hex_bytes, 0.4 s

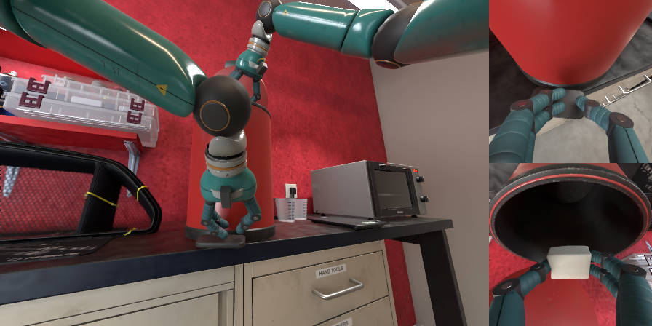R -23 -294 488, -38 71 60, -84 0 -54, 50, tips 0 -34 146, 12 33 147, -12 33 147. L -25 55 357, 1 70 71, 100 0 -1, 15, tips 0 17 146, 12 -16 147, -12 -15 146. Camera 1013, 0 -21 98, 100 0 0

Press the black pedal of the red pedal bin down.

7FD80780A800800800A04800800800800800800800800800800800800800800800D1F800800800800800800800800800
